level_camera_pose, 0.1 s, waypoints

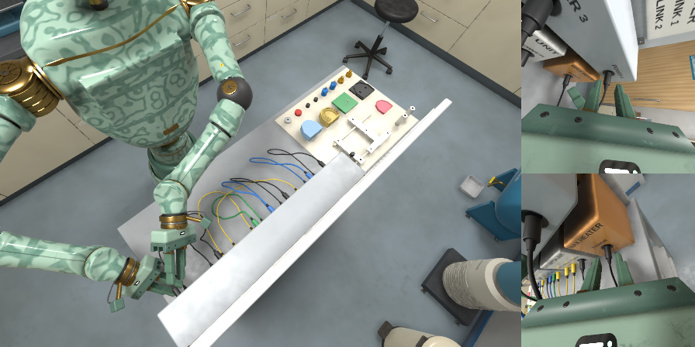R -210 789 3, 76 59 -27, -61 53 -59, 25. L -182 678 29, 6 38 -92, -42 -83 -37, 25. Base. Camera 855, 4 91 42, 100 -4 0
R447697251576559473439553441025 L455669257506538408458417463025 B500500500

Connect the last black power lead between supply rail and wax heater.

R423676259563563454423543452025 L448660281528549418456430443025 B501500500
